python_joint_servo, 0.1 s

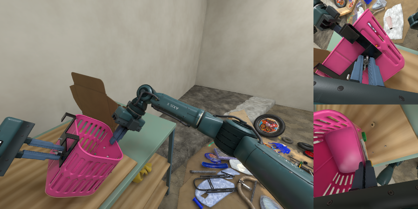R joints 76 8 -67 66 -73 81 -151, 484 98 161, -30 63 -72, 31 -65 -69, 2. L joints 104 86 -93 127 116 -56 -88, 390 223 229, 31 -64 -71, -71 34 -62, 12. Torso joints 379. Base. Camera 120 -12 504, 87 -12 -48, -13 -99 0
right.servo_j([1.322, 0.146, -1.177, 1.155, -1.276, 1.411, -2.642])
right.gripper.move(0.002)
left.servo_j([1.813, 1.505, -1.629, 2.220, 2.027, -0.986, -1.536])
left.gripper.move(0.012)
torso.move(0.379)
base.move(0.000, 0.000, 0.000)

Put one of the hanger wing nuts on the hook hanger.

right.servo_j([1.317, 0.148, -1.169, 1.156, -1.266, 1.408, -2.648])
right.gripper.move(0.000)
left.servo_j([1.787, 1.504, -1.603, 2.218, 2.030, -0.994, -1.964])
left.gripper.move(0.000)
